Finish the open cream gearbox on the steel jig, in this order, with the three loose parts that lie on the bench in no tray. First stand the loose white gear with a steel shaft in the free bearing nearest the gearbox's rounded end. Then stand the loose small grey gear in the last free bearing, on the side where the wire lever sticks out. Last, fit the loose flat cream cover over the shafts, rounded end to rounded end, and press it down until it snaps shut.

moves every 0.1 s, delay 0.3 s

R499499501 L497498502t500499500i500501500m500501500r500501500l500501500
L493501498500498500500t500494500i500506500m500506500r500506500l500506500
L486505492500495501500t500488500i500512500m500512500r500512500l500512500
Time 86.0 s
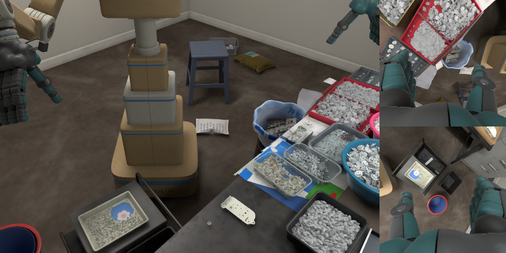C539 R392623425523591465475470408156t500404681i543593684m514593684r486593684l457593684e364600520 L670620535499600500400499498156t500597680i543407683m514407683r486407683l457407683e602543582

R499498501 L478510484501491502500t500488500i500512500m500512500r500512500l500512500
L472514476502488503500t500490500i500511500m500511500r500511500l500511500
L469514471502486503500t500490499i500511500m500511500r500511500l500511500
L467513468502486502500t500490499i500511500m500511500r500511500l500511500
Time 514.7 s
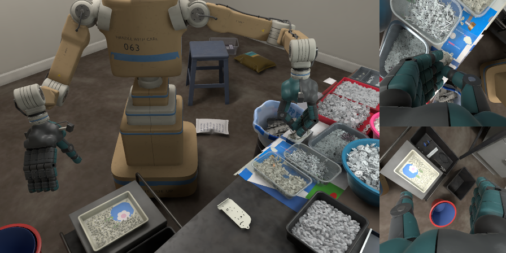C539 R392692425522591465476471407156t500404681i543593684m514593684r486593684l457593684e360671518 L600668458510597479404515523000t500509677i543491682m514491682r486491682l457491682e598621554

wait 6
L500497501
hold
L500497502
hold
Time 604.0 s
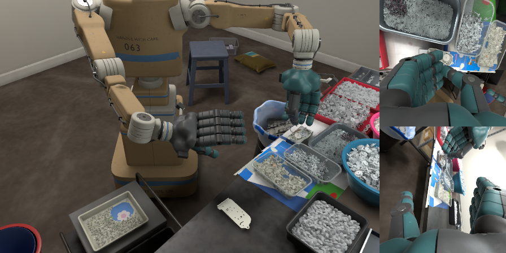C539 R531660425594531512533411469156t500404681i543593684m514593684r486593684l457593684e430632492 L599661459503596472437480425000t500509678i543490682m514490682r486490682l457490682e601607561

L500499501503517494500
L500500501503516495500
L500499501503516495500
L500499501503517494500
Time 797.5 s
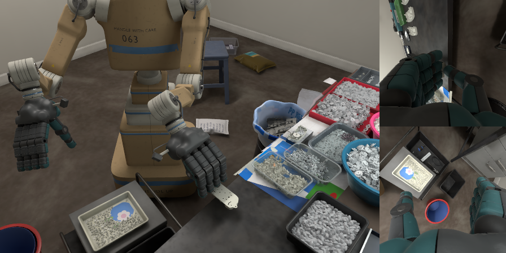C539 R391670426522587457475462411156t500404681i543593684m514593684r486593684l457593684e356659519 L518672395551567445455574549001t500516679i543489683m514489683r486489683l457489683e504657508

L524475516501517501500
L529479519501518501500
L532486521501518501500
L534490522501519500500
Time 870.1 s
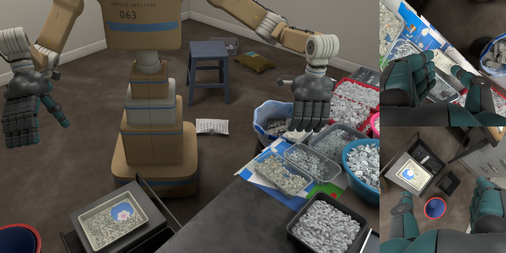C539 R392646426522587457475462411156t500404681i543593684m514593684r486593684l457593684e359635520 L603661456499600493511507599041t500535680i543468684m514468684r486468684l457468684e585611541

L497499500502518499500
L497499499501518499500
L497499499501518499500
L497499499502518499500
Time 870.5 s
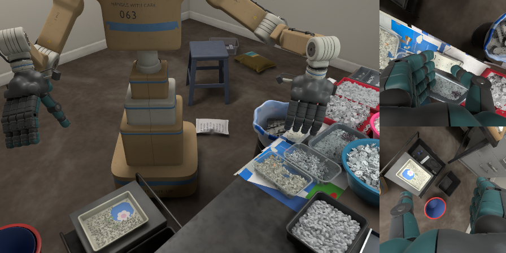C539 R392646426522587457475462411156t500404681i543593684m514593684r486593684l457593684e359635520 L602662455499600495535505594041t500535680i543468684m514468684r486468684l457468684e583611538

L497498500502517499500
L498498500501515498500
L499499500500509499500
L499498501500503500500
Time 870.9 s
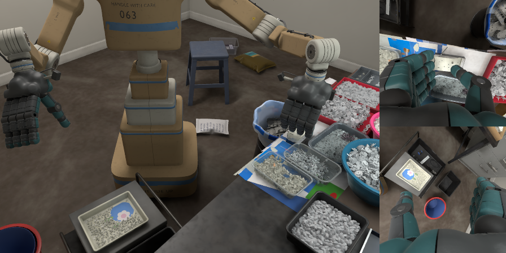C539 R392646426522587457475462411156t500404681i543593684m514593684r486593684l457593684e359635520 L601662454499600498560502580041t500535680i543468684m514468684r486468684l457468684e581611535

hold
hold
hold
L499500502500498500500t500498499i500502499m500502499r500502499l500502499
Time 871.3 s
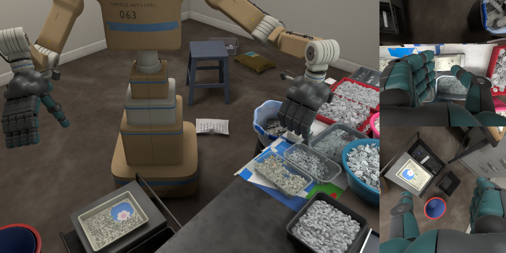C539 R392646426522587457475462411156t500404681i543593684m514593684r486593684l457593684e359635520 L601663454500600500573500568041t500535680i543468684m514468684r486468684l457468684e580612533

L499502502500497500500t500493498i500504499m500504499r500504499l500504499
L500502502500497499500t500498499i500502499m500502499r500502499l500502499
L500502503500497499500t500493498i500503499m500503499r500503499l500503499
L500502503t500500501i500501500m500501500r500501500l500501500
L499502502t500497500i500501500m500501500r500501500l500501500
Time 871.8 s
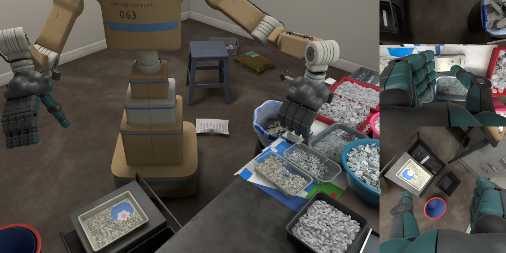C539 R392646426522587457475462411156t500404681i543593684m514593684r486593684l457593684e359635520 L601663454500600500572500570038t500533680i543470683m514470683r486470683l457470683e580612533

Lt500492499i500503500m500503500r500503500l500503500
L499499501t500502501i500500501m500500501r500500501l500500501
hold
hold
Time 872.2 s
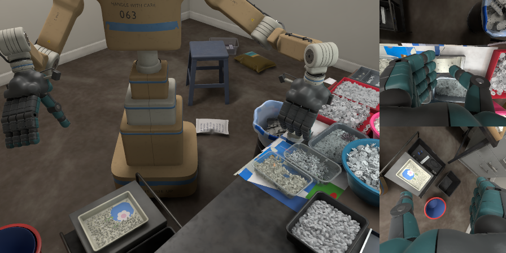C539 R392646426522587457475462411156t500404681i543593684m514593684r486593684l457593684e359635520 L601665454500600500570499572033t500530679i543472683m514472683r486472683l457472683e580613534

L500497503499500501500i500499500m500499500r500499500l500499500
L501498504498500501500
L502498505
L501498504
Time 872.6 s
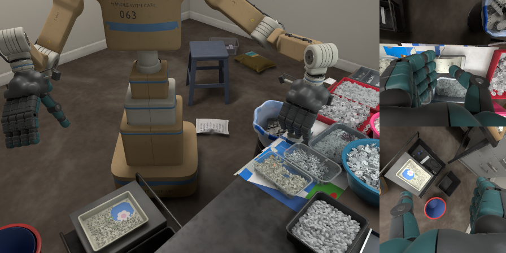C539 R392646426522587457475462411156t500404681i543593684m514593684r486593684l457593684e359635520 L602666454500600500570499571032t500530680i543472684m514472684r486472684l457472684e579613534

L500499502
hold
L499500501
L499500501
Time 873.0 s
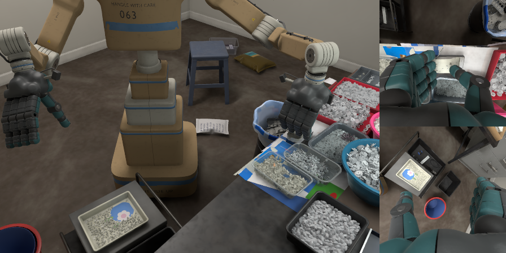C539 R392646426522587457475462411156t500404681i543593684m514593684r486593684l457593684e359635520 L602666455499600499570501571034t500531680i543471684m514471684r486471684l457471684e581613536

L499500502
L499500502
L499501502
hold
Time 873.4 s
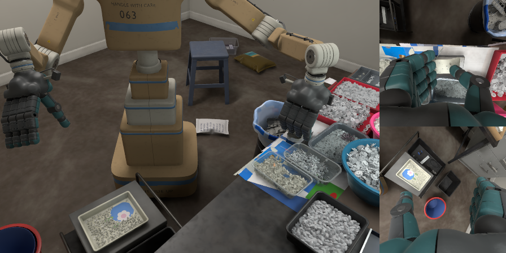C539 R392646426522587457475462411156t500404681i543593684m514593684r486593684l457593684e359635520 L603666455499600499570501571034t500532680i543471684m514471684r486471684l457471684e581613536

L499501501500499501500
hold
hold
L498502502t500502501
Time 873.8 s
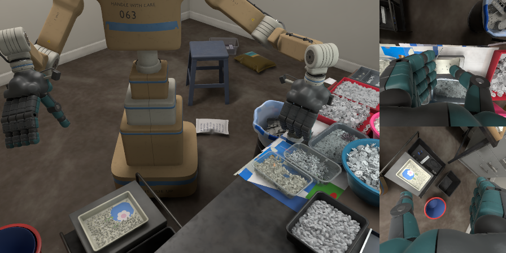C539 R392646426522587457475462411156t500404681i543593684m514593684r486593684l457593684e359635520 L603667455500600499570501571034t500531680i543471684m514471684r486471684l457471684e581613536

L498503502
L498504502
L499505502
L499506502
L499507502
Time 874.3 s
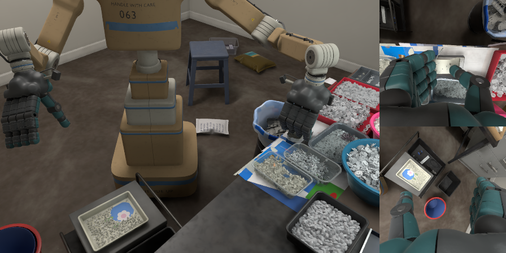C539 R392646426522587457475462411156t500404681i543593684m514593684r486593684l457593684e359635520 L603667455499600499569501572034t500531680i543471684m514471684r486471684l457471684e580613535

L499508502t500502501
hold
L499508502
Lt500503501
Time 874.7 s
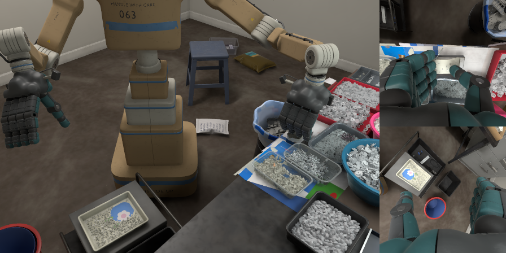C539 R392646426522587457475462411156t500404681i543593684m514593684r486593684l457593684e359635520 L603667455500600499570501572034t500531680i543472683m514472683r486472683l457472683e580613535

hold
Lm500499500
Lr500499500
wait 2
L499509502
L499510502
L499511502
L499512502
hold
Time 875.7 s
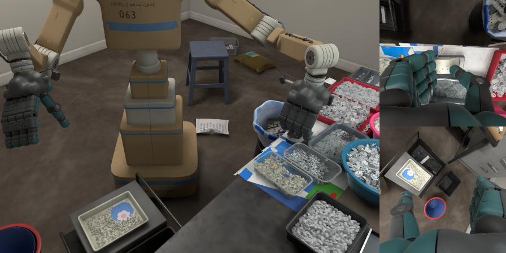C539 R392646426522587457475462411156t500404681i543593684m514593684r486593684l457593684e359635520 L603667455500600499570501572034t500532680i543472683m514472683r486472683l457472683e580613535

L499513502t500503502
L499514502m500498500
L499515503m500498501
hold
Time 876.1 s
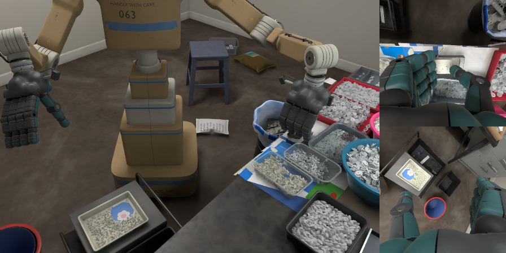C539 R391646426522587457475462411156t500404681i543593684m514593684r486593684l457593684e359635520 L603667455500600500569500572034t500532680i543472683m514472683r486472683l457472683e580613534

Lr500499501
hold
hold
Lt500503502m500497501r500498501
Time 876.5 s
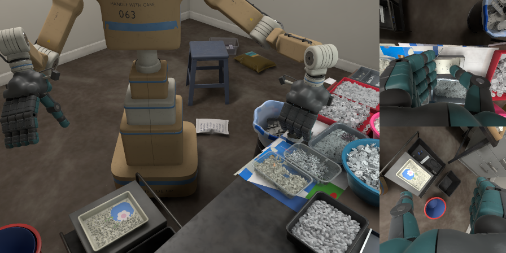C539 R391647426522587457475462411156t500404681i543593684m514593684r486593684l457593684e359635520 L603667455501600500569500572034t500532680i543472683m514472683r486472683l457472683e579613534

hold
hold
hold
hold
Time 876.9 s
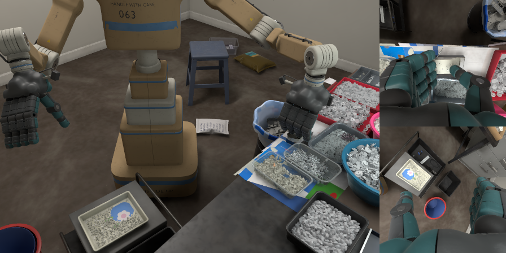C539 R391647426522587457475462411156t500404681i543593684m514593684r486593684l457593684e359635520 L603667455500600500569500572034t500532680i543472683m514472683r486472683l457472683e579613534

Lt500503503
hold
Lm500497501r500498501
L499516502t500504502m500497501r500498501
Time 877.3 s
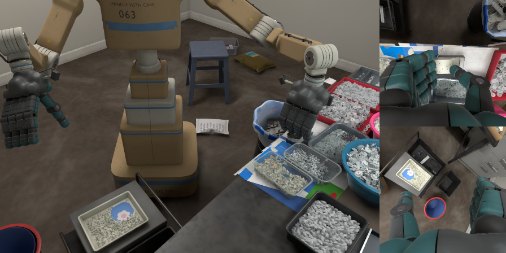C539 R391646426522587457475462411156t500404681i543593684m514593684r486593684l457593684e359635520 L603667455500600500569500572034t500532680i543472683m514472683r486472683l457472683e579613534

Lr500499500
hold
hold
hold
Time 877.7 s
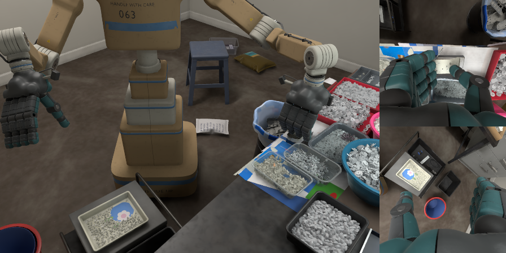C539 R391646426522587457475462411156t500404681i543593684m514593684r486593684l457593684e359635520 L603667455501600500569499572034t500531681i543471684m514471684r486471684l457471684e579613534

L499517503t500505501
L499518503m500496501
L500519503
L500520503
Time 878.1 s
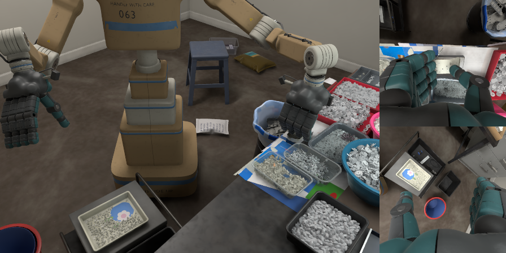C539 R391646426522587457475462411156t500404681i543593684m514593684r486593684l457593684e359635520 L603667455501600500569499572034t500531681i543472683m514472683r486472683l457472683e579613533

Lr500498501
L500521503
hold
hold
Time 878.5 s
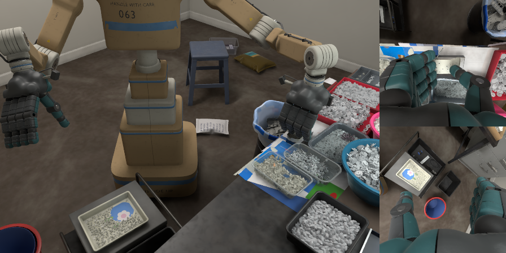C539 R391646426522587457475462411156t500404681i543593684m514593684r486593684l457593684e360635520 L602667455501600500569500572034t500532680i543472683m514472683r486472683l457472683e579613534

Lr500497501
hold
Lt500504503m500495502
hold
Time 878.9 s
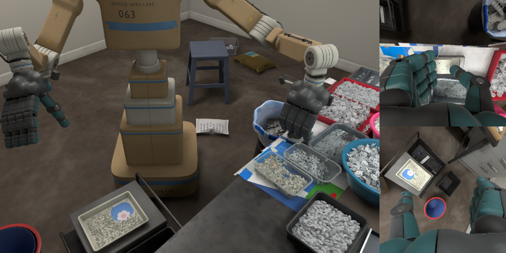C539 R391646426522587457475462411156t500404681i543593684m514593684r486593684l457593684e360635520 L603667455500600500569500572034t500532680i543472683m514472683r486472683l457472683e579613533

hold
L499522503m500495502r500497501
hold
Lm500494502
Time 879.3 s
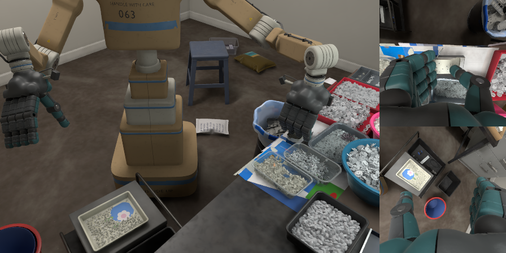C539 R391646426522587457475462411156t500404681i543593684m514593684r486593684l457593684e360635520 L603667455500600500569500572034t500532680i543472683m514472683r486472683l457472683e579613533

Lt500505502
hold
Lr500496501
hold
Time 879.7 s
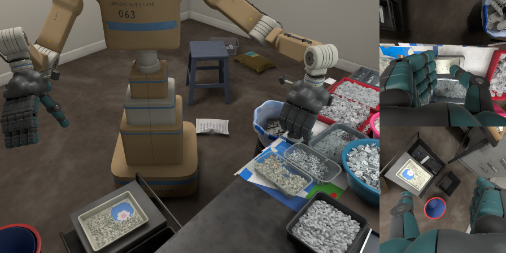C539 R391646426522587457475462411156t500404681i543593684m514593684r486593684l457593684e360635520 L603667455501600500569499572034t500532680i543472683m514472683r486472683l457472683e579613533

hold
hold
hold
hold
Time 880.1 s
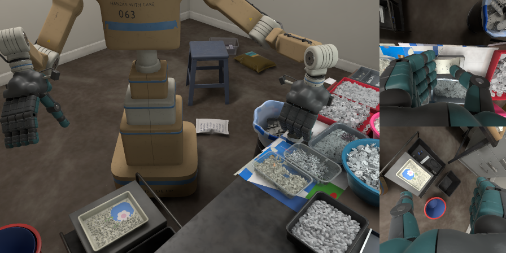C539 R391646426522587457475462411156t500404681i543593684m514593684r486593684l457593684e360635520 L603667455501600500569499572034t500532680i543472683m514472683r486472683l457472683e579613533

hold
Lt500506502
hold
Lm500493502
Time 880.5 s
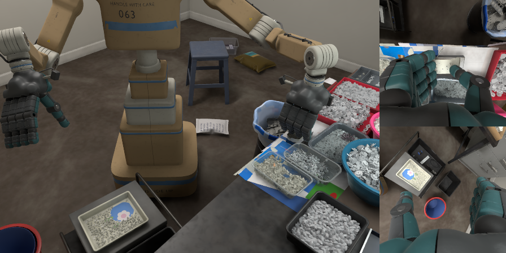C539 R391646426522587457475462411156t500404681i543593684m514593684r486593684l457593684e360635520 L603667455501600500569499572034t500532680i543472683m514472683r486472683l457472683e579613533

hold
hold
Lr500495501
hold
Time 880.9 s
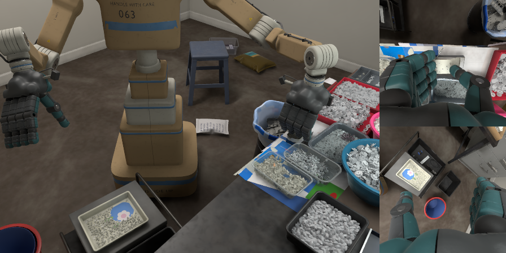C539 R391646426522587457475462411156t500404681i543593684m514593684r486593684l457593684e360635520 L603667455501600500569500572034t500532680i543472683m514472683r486472683l457472683e579613533

hold
hold
L499519503t500509502i500497500m500489502r500492501l500497500
L499516503t500510502r500491501
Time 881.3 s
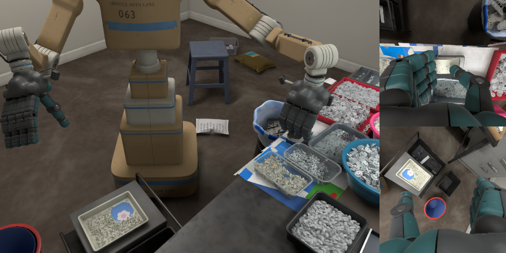C539 R391646426522587457475462411156t500404681i543593684m514593684r486593684l457593684e360635520 L603667455501600500569500572034t500532680i543472683m514472683r486472683l457472683e579613533

L499512503t500511502i500497500m500488502r500490501l500497500
L499508504
L500504504t500510502
L501500504
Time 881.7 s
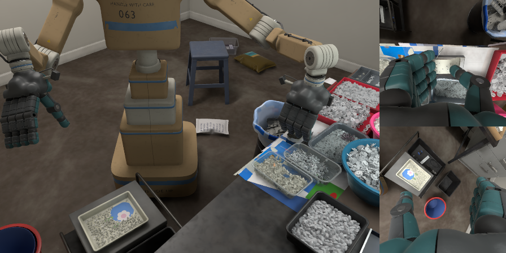C539 R391646426522587457475462411156t500404681i543593684m514593684r486593684l457593684e360635520 L602667455500600500569500572037t500532680i543470683m514470683r486470683l457470683e579613533

L501497505499500501500t500509502r500498500
L500494504m500499501r500502500
L499492503t500505501m500502500
L499491502t500495498m500502499r500502499
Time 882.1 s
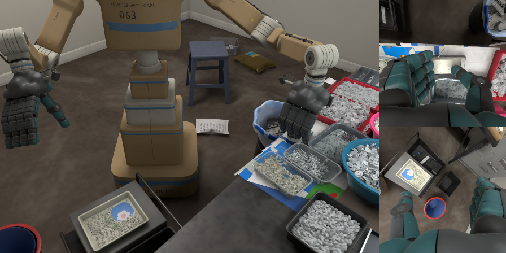C539 R392646426522587457475462411156t500404681i543593684m514593684r486593684l457593684e359635520 L602667455499600500570501572045t500536681i543465684m514465684r486465684l457465684e580613534

L498492500500502500500t500487497i500504499m500504499r500504499l500504499
L496493498500503499500t500482495i500505499m500505499r500505499l500505499
L495494497501503499500t500485496
L495495498501503499500t500503500i500499500m500499500r500499500l500499500
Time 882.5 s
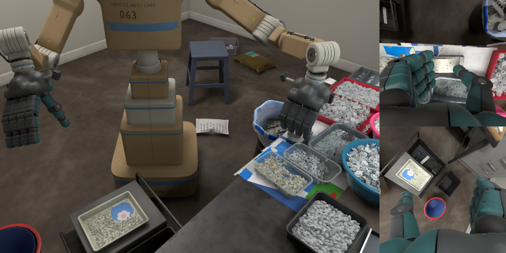C539 R392646426522587457475462411156t500404681i543593684m514593684r486593684l457593684e359635520 L603665455499600499570501572048t500541682i543467684m514467684r486467684l457467684e581612536

Lt500507502
L498498501
hold
hold
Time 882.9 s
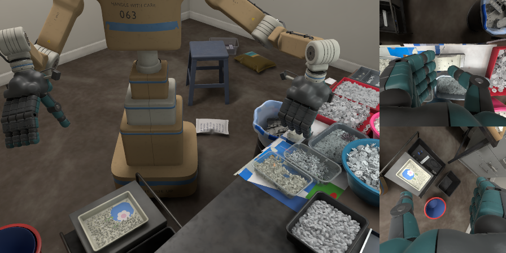C539 R392646426522587457475462411156t500404681i543593684m514593684r486593684l457593684e359635520 L601663454500600500573500568030t500527678i543471683m514471683r486471683l457471683e580612533

hold
hold
L499494502497500497500t500503500i500497500m500497500r500497500l500497500
L499490503493500493500t500509500i500491500m500491500r500491500l500491500
L497489506491500490500t500514500i500486500m500486500r500486500l500486500
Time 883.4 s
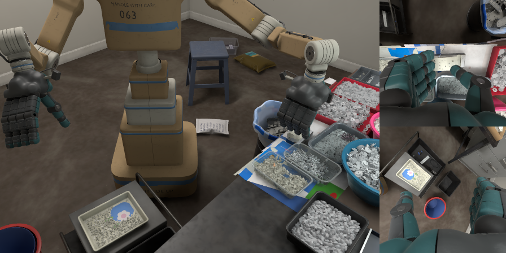C539 R392646426522587457475462411156t500404681i543593684m514593684r486593684l457593684e359635520 L601663454500600500573500568039t500534680i543469683m514469683r486469683l457469683e580612533

L494490508489500489500t500518500i500483500m500483500r500483500l500483500
L492492509488501489500t500517500i500485500m500485500r500485500l500485500
L492493510489501489500
L491494510489500489500
